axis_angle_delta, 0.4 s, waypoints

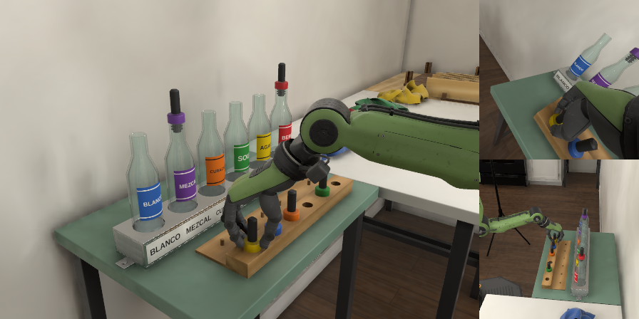R 476 -144 865, 0 0 -100, 100 3 0, 22, tips 15 27 124, 21 64 125, 4 64 125, -13 59 122. Base. Camera 330 396 1237, 27 -88 -38, -96 -29 -1

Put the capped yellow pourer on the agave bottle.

position: 0.0 -0.2 2.8; rotation: 0.02 0.08 -1.00 1.0; gripper: 0.7; thumb: 0.1 1.0 -0.2; index: -0.1 -0.7 -0.2; middle: 0.0 -0.4 -0.1; ring: 0.0 0.1 0.0
base: 0.0 0.0 0.0
